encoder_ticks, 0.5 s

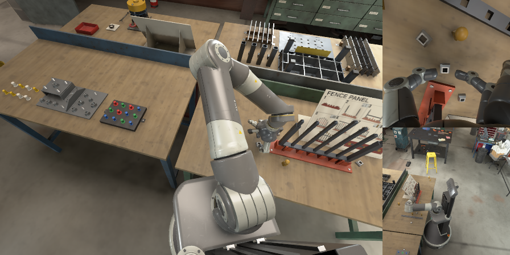R joints -7 67 -59 125 -74 -62 93, 373 -299 38, 5 -1 -100, 99 -14 5, 37, tips 0 -31 158, 30 124 157, 0 29 160, -30 125 157. Torso joints 793. Base. Head -10 58. Camera 8 145 888, 52 -9 -85, -17 -98 0
1964,2808,1375,3466,1211,1348,3108,37,0,-31,158,30,124,157,0,29,160,-30,125,157,793,0,0,2048,1933,2709

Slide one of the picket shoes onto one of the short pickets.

1991,2850,1418,3446,1261,1359,3070,37,0,-31,158,30,124,158,0,29,160,-30,125,157,795,0,0,2048,1933,2709
